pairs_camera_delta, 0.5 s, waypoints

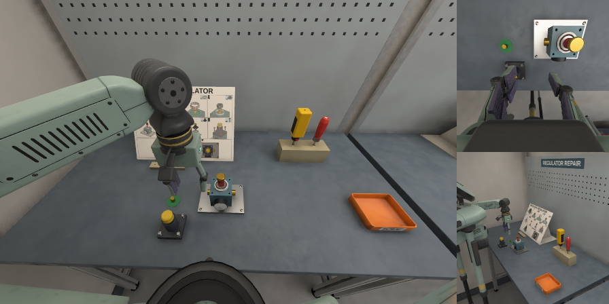R -101 84 399, 0 75 67, 100 2 -2, 60. Base. Camera 483, 0 -74 -67

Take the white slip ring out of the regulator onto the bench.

position x=+75 y=-37 z=+34 rotation rx=+0.3 ry=-0.1 rz=-0.7 | base forward=+0 left=+0 turn_left=+0.0
